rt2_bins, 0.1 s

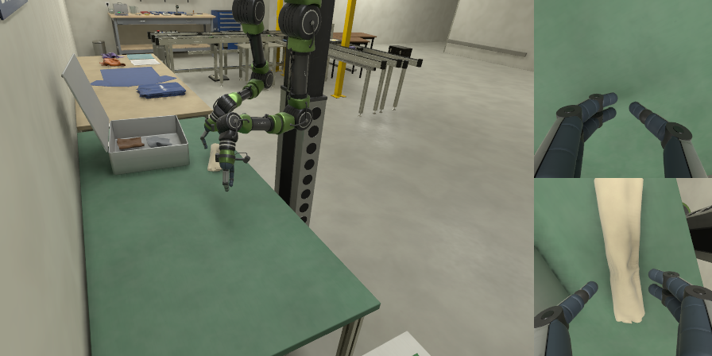R 302 -143 74, -1 1 -100, -92 39 1, 69, tips 0 -44 146, 12 43 147, -12 43 147. L 419 332 137, 0 0 -100, 50 87 0, 16, tips 0 17 146, 12 -16 147, -12 -16 147. Base. Camera 812 1345 817, -42 -75 -51, -88 46 4

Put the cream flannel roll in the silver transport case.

0 128 128 125 128 128 128 114 128 128 128 128 128 128 128 128 128 128 128 128 128 128 128 222 128 128 128 128 128 128 128 128 128 128 128 128
